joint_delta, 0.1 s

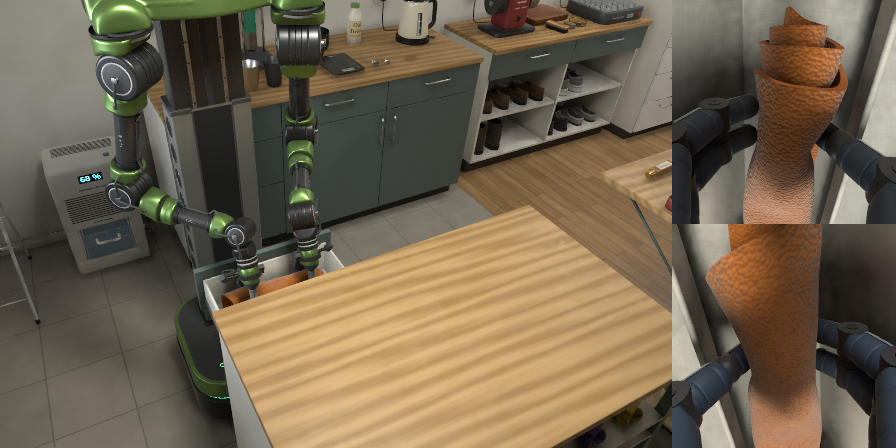R joints -47 -20 103 -20 -67 -128, 258 -42 682, -26 0 -96, -96 1 26, 32, tips 0 -24 146, 12 25 147, -12 25 147. L joints -24 -28 108 -11 -57 -153, 262 147 681, -25 0 -97, 97 -1 -25, 32, tips 0 24 145, 12 -25 147, -12 -25 147. Torso joints 617. Base. Camera 1425 -376 1901, -69 37 -62, 46 89 2

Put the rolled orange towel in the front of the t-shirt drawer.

R507504494511497490499t500501500i500500500m500500500 L504505494507492492499t500500500i500500500m500501500 B500500500
